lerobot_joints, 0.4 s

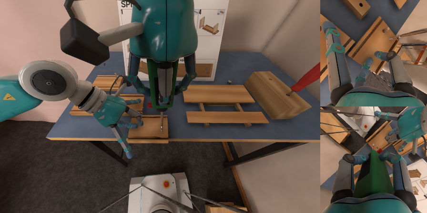R joints 92 26 -91 116 86 -72 109, 296 -23 192, 0 0 -100, 100 -1 0, 35, tips 0 -23 122, 24 0 122, 0 25 122, -24 0 122. L joints 24 31 -53 106 -121 65 -40, 318 51 32, -5 -57 -82, -8 -81 58, 9, tips 0 12 123, 92 0 112, 0 -11 123, -92 0 112. Torso joints 544. Base. Head -5 52. Camera 150 -7 331, 61 -5 -79, -9 -100 0
{"right_j1.pos": 92.1, "right_j2.pos": 26.0, "right_j3.pos": -91.1, "right_j4.pos": 116.0, "right_j5.pos": 86.0, "right_j6.pos": -72.1, "right_j7.pos": 108.9, "right_grip.pos": 28, "right_thumb_x.pos": 0.0, "right_thumb_y.pos": -23.5, "right_thumb_z.pos": 121.9, "right_index_x.pos": 23.8, "right_index_y.pos": 0.0, "right_index_z.pos": 122.0, "right_middle_x.pos": 0.0, "right_middle_y.pos": 24.7, "right_middle_z.pos": 122.0, "right_ring_x.pos": -24.4, "right_ring_y.pos": 0.0, "right_ring_z.pos": 122.0, "left_j1.pos": 23.6, "left_j2.pos": 31.1, "left_j3.pos": -52.6, "left_j4.pos": 105.8, "left_j5.pos": -121.5, "left_j6.pos": 64.7, "left_j7.pos": -40.2, "left_grip.pos": 7, "left_thumb_x.pos": 0.0, "left_thumb_y.pos": 11.7, "left_thumb_z.pos": 122.7, "left_index_x.pos": 91.9, "left_index_y.pos": 0.0, "left_index_z.pos": 112.3, "left_middle_x.pos": 0.0, "left_middle_y.pos": -11.0, "left_middle_z.pos": 123.1, "left_ring_x.pos": -92.2, "left_ring_y.pos": 0.0, "left_ring_z.pos": 112.1, "t1.pos": 543.9, "forward.pos": 0.0, "left.pos": 0.0, "turn_left.pos": 0.0, "pan.pos": -5.1, "tilt.pos": 52.0}

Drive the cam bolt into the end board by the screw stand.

{"right_j1.pos": 91.2, "right_j2.pos": 25.7, "right_j3.pos": -91.9, "right_j4.pos": 115.5, "right_j5.pos": 85.2, "right_j6.pos": -71.5, "right_j7.pos": 109.1, "right_grip.pos": 16, "right_thumb_x.pos": 0.0, "right_thumb_y.pos": 8.4, "right_thumb_z.pos": 101.0, "right_index_x.pos": -18.9, "right_index_y.pos": 0.0, "right_index_z.pos": 87.4, "right_middle_x.pos": 0.0, "right_middle_y.pos": -18.1, "right_middle_z.pos": 87.4, "right_ring_x.pos": 18.4, "right_ring_y.pos": 0.0, "right_ring_z.pos": 87.4, "left_j1.pos": 23.5, "left_j2.pos": 31.0, "left_j3.pos": -52.7, "left_j4.pos": 105.3, "left_j5.pos": -121.4, "left_j6.pos": 64.6, "left_j7.pos": -40.5, "left_grip.pos": 22, "left_thumb_x.pos": 0.0, "left_thumb_y.pos": 11.8, "left_thumb_z.pos": 122.7, "left_index_x.pos": 94.9, "left_index_y.pos": 0.0, "left_index_z.pos": 109.4, "left_middle_x.pos": 0.0, "left_middle_y.pos": -30.0, "left_middle_z.pos": 128.1, "left_ring_x.pos": -95.3, "left_ring_y.pos": 0.0, "left_ring_z.pos": 109.1, "t1.pos": 543.3, "forward.pos": 0.0, "left.pos": 0.0, "turn_left.pos": 0.0, "pan.pos": -5.2, "tilt.pos": 52.0}
